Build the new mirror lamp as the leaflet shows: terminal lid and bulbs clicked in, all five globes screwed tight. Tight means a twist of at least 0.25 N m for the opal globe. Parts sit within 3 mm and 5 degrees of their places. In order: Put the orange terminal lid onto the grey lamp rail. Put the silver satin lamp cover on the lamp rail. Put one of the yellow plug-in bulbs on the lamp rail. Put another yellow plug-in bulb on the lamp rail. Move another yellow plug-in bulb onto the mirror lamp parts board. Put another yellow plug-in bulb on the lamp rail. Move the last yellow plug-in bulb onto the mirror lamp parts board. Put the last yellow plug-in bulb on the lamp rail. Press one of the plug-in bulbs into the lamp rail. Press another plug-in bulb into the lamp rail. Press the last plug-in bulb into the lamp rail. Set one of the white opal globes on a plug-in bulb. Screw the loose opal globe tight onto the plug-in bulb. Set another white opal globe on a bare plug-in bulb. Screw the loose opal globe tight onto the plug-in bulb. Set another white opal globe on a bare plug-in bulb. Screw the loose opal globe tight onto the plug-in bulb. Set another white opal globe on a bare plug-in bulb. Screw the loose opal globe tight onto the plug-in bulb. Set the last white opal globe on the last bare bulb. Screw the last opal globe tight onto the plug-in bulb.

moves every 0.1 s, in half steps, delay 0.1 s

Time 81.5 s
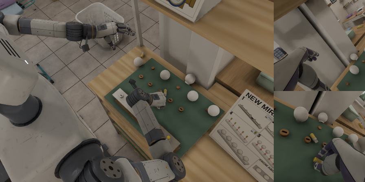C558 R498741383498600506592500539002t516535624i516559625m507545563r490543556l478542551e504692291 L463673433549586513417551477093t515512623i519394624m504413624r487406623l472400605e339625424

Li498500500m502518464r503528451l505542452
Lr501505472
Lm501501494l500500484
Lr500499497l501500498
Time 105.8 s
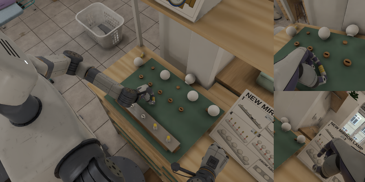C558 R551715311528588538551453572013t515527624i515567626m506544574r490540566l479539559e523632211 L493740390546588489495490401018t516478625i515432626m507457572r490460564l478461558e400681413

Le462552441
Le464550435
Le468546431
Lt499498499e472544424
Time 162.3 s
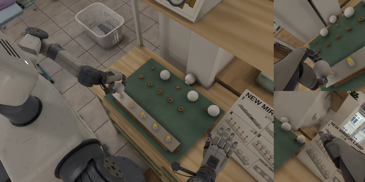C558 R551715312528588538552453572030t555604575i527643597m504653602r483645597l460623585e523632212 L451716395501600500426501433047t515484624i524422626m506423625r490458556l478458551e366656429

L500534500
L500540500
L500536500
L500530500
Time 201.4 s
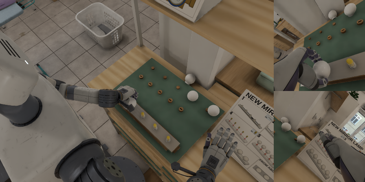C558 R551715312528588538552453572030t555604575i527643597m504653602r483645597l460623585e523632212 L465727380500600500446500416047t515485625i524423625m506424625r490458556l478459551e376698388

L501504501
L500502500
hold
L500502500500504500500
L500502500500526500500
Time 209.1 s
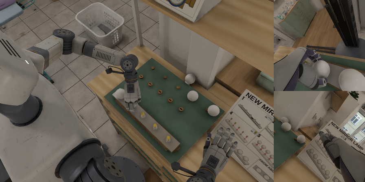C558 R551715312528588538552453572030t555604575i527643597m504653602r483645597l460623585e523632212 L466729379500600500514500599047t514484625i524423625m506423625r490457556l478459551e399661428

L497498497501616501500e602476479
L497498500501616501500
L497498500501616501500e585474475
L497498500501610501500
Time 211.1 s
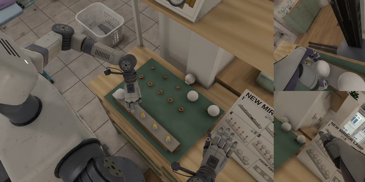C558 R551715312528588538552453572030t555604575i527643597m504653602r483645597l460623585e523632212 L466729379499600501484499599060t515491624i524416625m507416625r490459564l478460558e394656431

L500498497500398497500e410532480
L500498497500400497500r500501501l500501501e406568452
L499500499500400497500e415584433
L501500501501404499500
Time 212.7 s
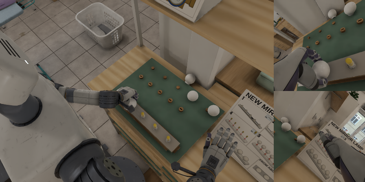C558 R551715312528588538552453572030t555604575i527643597m504653602r483645597l460623585e523632212 L466729380501600500446500416048t514485624i524422626m506422625r490460564l479460558e374699384

L503498503500540500500t501483497i499509499r500500497l501500498e481476548
L503498503500570500500l500500498
L503498500500594500500r500500497l500500498
L503498500500608500500l500500498
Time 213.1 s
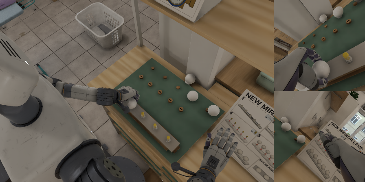C558 R551715312528588538552453572030t555604575i527643597m504653602r483645597l460623585e523632212 L466729380500600500426500433047t515485624i523424625m506424625r490460561l479460556e370695393

L501498499499614499500r500499497l500499498e480404614
L501498499497614500500
L501498499497606500500t500483497r500499498l500499498
L501498499499598499500
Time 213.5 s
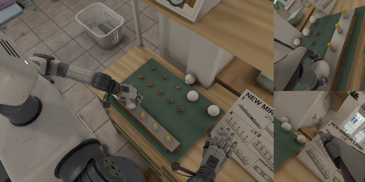C558 R551715312528588538552453572030t555604575i527643597m504653602r483645597l460623585e523632212 L466729379499600501400499507047t515485624i523424625m506424625r490459558l478459553e367677415

L500498497499596499500
L500498497497592500500t499483497i500507499r500499499l500499499
L501498499497596500500
L500498500497602500500
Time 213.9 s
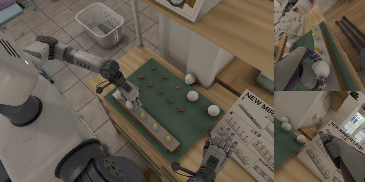C558 R551715312528588538552453572030t555604575i527643597m504653602r483645597l460623585e523632212 L466729379500600501427499569046t515485624i524424625m506424625r490459557l478459552e376665426

L499498499499610501500r500499499
L500498497500612500500e600494499
L500498497500616500500
L499498499499616501500
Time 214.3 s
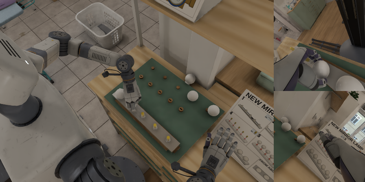C558 R551715312528588538552453572030t555604575i527643597m504653602r483645597l460623585e523632212 L466729379500600500495500600046t514485624i524423625m507423625r490458556l478458551e393663428

L499498499500616503500e608486482
L499498499501616501500e604476481
L499498499501618501500
L497498500501616501500
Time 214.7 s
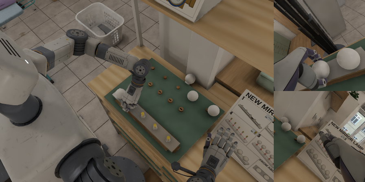C558 R551715312528588538552453572030t555604575i527643597m504653602r483645597l460623585e523632212 L466729379501600500571500570046t514485624i524424625m507423625r490457556l478458551e415660425

L497498500501610501500e574468478
L497498500501594501500e566452487
L497498500501570501500t500490499i499504499m500505499
L497498500500538500500t500498500i500501500m500501500
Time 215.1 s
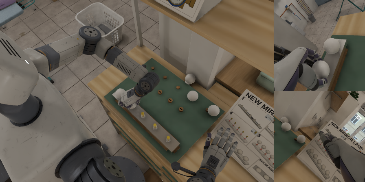C558 R551715312528588538552453572030t555604575i527643597m504653602r483645597l460623585e523632212 L466729379500600500600500500047t514485624i524424625m507423625r490457556l478458551e430654420

L499498499500502500500t500502500i500498500m500498500
L500498500501462499500t499503500i500496500m500496500
L500498500500428500500t500505500i500492500m500493500r500501502l500501501
L500500500500404500500t501505500r500503503l500500503e450516522
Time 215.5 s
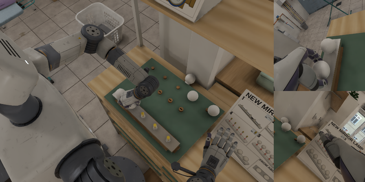C558 R551715312528588538552453572030t555604575i527643597m504653602r483645597l460623585e523632212 L465729379500600500600500496051t514488624i524422625m507421625r490457556l478458551e431653420

L500502500500392500500t501503500i500496500r500502506l500501504
L501500499500386500500t501500500r500501504l501502506
L500500500500384500500r500500503e411512530
L500500500499386499500r500499504l500500502
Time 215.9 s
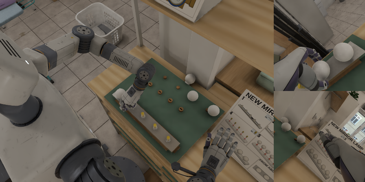C558 R551715312528588538552453572030t555604575i527643597m504653602r483645597l460623585e523632212 L466729379500600501576500565061t515492624i524415625m507416625r490460561l478459555e418657425

L501500501500386497500l500500502
L501500499500386497500e396500519
L503500500499388499500r500500502
L501498501499394499500
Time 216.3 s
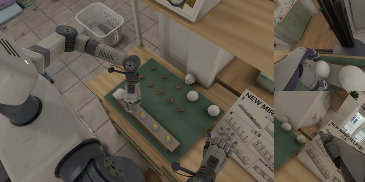C558 R551715312528588538552453572030t555604575i527643597m504653602r483645597l460623585e523632212 L466729379499600501502499600060t515491624i524415625m507416625r490459565l478460559e398658430

L500500500501398499500r500501501l501501501
L500498497500400497500e416524483
L501498496500400497500e410562456
L500500500501402499500e422574443
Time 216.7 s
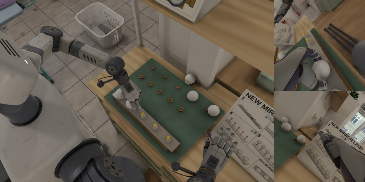C558 R551715312528588538552453572030t555604575i527643597m504653602r483645597l460623585e523632212 L466729379499600500433499574060t515491624i524415625m507416625r490460566l479461560e380659430

L499500501501404499500
L501500501501402499500
L503498500503394497500
L501498501504386498500
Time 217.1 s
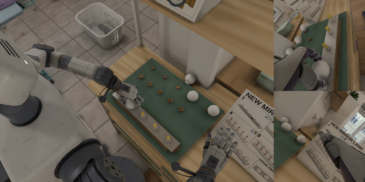C558 R551715312528588538552453572030t555604575i527643597m504653602r483645597l460623585e523632212 L466729379499600499401499513060t515491624i524415625m507416625r490460566l479461560e368674418

L501498501503386500500
L501498501503390500500t500490500i499510500m500510500
L500498500503406500500t500488500i499512500m500512500
L500498500503430500500t500489500i500512500m500511500
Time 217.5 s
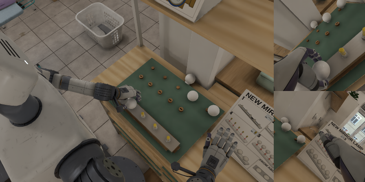C558 R551715312528588538552453572030t555604575i527643597m504653602r483645597l460623585e523632212 L466729380500600498422499437057t515489624i524417625m507417625r490460566l479461560e370693396

L500498500503464500500t501498500i500497500m500497500l500500499
Lt502491499i499499500m499500499r500500497l500500498
L500500500501498501500t503485498i499502499m499503498l501500497
Lr500500497
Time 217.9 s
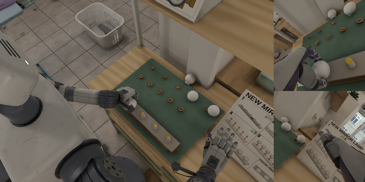C558 R551715312528588538552453572030t555604575i527643597m504653602r483645597l460623585e523632212 L466729380501600499446500416050t514486625i524422626m507422626r490460566l479461559e374699386

Lt502483497i500509498m500509498r500500497l501499497
L503498503501512501500i499509499r500500497e497492519
L503498503500540500500r500500497l500500498
L504498501500570500500t501483497r500500497l500500498
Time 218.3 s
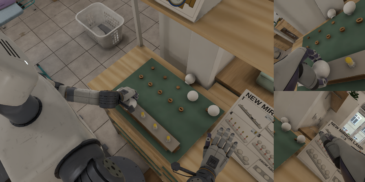C558 R551715312528588538552453572030t555604575i527643597m504653602r483645597l460623585e523632212 L466729380500600500444499417047t515485624i524423625m506423625r491460561l479460556e374698387

L503498500500594500500i500507499m500506498l500500498e458432600
L503498500499610499500r499499497l500499498
L503498497499614499500
L503498497499612499500
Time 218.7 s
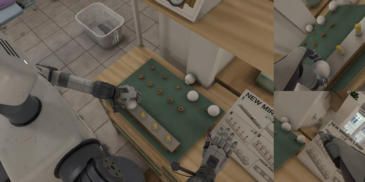C558 R551715312528588538552453572030t555604575i527643597m504653602r483645597l460623585e523632212 L466729380499600500406499466047t515485624i524423625m506424625r491460558l479460553e367686405

L501498496499606499500t500482497m500507499r500499499l500499499
L500498497497600497500
L501498499496596499500
L503498497497592500500r500499499l500499499e569432555
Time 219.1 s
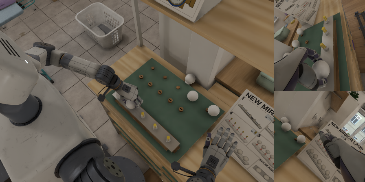C558 R551715312528588538552453572030t555604575i527643597m504653602r483645597l460623585e523632212 L466729379499600501406499533046t514485624i524423625m506423625r490459557l478459552e370669422

L500498497500592500500e581440544
L501498499500596500500
L500498497499602501500
L499498499499606501500
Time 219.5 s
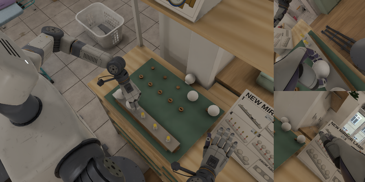C558 R551715312528588538552453572030t555604575i527643597m504653602r483645597l460623585e523632212 L466729379500600501455499589046t515484624i524423625m506423625r490458556l478458551e386658431

L499498499499612501500
L499498499499616501500e607496483
L497498497501616501500
L497498497501616501500
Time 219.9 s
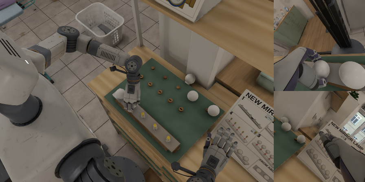C558 R551715312528588538552453572030t555604575i527643597m504653602r483645597l460623585e523632212 L466729379501600500533500595046t514484624i524423625m506423625r490458556l478458551e405658429

L497498500501616501500e593484471
L497498500501614501500
L497498500501610501500
L497498500500596500500
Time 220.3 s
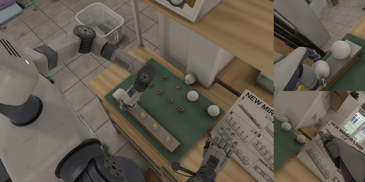C558 R551715312528588538552453572030t555604575i527643597m504653602r483645597l460623585e523632212 L466730379500600500587500548046t514484624i524423625m506423625r490458556l478458551e424656423

L499498501500576500500t501488499i499505500m500505499r500499500e545470486
L499498501501544501500t500497500i500502500m500502500
L499498501501512501500t500501500i500499500m500499500r500501500
L499498501500470500500t500503500i500496500m500496500r500501500
